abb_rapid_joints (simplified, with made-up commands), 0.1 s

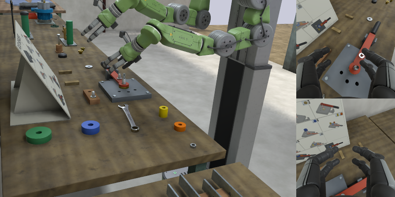R joints -18 -4 93 24 123 91 -78, 678 -134 1120, 66 -30 -69, -41 -91 0, 34, tips 18 -25 147, 18 25 146, -18 25 146, -18 -25 146. L joints -5 -17 81 41 64 -93 65, 596 8 1017, 37 -61 -70, -85 -52 1, 79, tips 19 48 147, 18 -48 147, -18 -47 147, -18 47 147. Torso joints 759. Base. Camera 1017 1225 1424, -40 -83 -39, -91 41 7
T_ROB_R: MoveAbsJ [-17.8,-4.3,93.4,23.5,123.0,91.3,-77.9], v10, fine, tool0;
T_ROB_R: g_MoveTo 33.9;
T_ROB_R: Set_thumb [18.5,-24.9,146.7];
T_ROB_R: Set_index [18.4,25.0,146.4];
T_ROB_R: Set_middle [-18.4,24.7,146.3];
T_ROB_R: Set_ring [-18.4,-24.5,146.4];
T_ROB_L: MoveAbsJ [-4.8,-16.8,81.4,41.4,64.2,-92.9,65.5], v10, fine, tool0;
T_ROB_L: g_MoveTo 79.5;
T_ROB_L: Set_thumb [18.5,47.8,146.8];
T_ROB_L: Set_index [18.4,-47.6,146.8];
T_ROB_L: Set_middle [-18.4,-47.3,146.8];
T_ROB_L: Set_ring [-18.4,47.2,146.9];
Set_torso [758.8];
Set_base [0.0,0.0,0.0];

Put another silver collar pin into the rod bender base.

T_ROB_R: MoveAbsJ [-18.3,-4.2,92.6,23.7,123.9,90.2,-78.1], v40, fine, tool0;
T_ROB_R: g_MoveTo 34.4;
T_ROB_R: Set_thumb [18.5,-25.0,146.7];
T_ROB_R: Set_index [18.4,25.1,146.4];
T_ROB_R: Set_middle [-18.4,25.1,146.4];
T_ROB_R: Set_ring [-18.4,-25.0,146.5];
T_ROB_L: MoveAbsJ [-0.9,-16.0,81.5,41.3,60.7,-90.3,68.4], v300, fine, tool0;
T_ROB_L: g_MoveTo 80.4;
T_ROB_L: Set_thumb [18.5,48.1,146.9];
T_ROB_L: Set_index [18.4,-48.3,147.0];
T_ROB_L: Set_middle [-18.4,-47.7,146.8];
T_ROB_L: Set_ring [-18.4,47.6,146.9];
